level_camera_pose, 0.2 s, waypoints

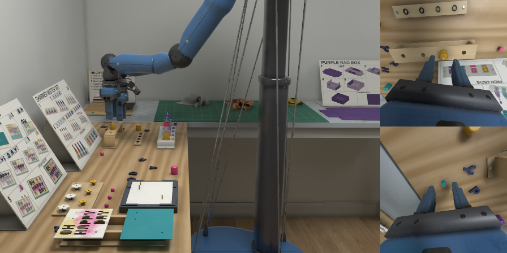R -331 491 2218, 0 100 0, -16 0 -99, 40. L -329 421 1936, 1 100 0, -23 0 -97, 40. Base. Camera 536, 0 23 97, 100 -1 0
R417623805500600500484500401040 L418605734501600500477500403040 B500500500

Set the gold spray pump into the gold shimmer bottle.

L418613734500600500501500400040
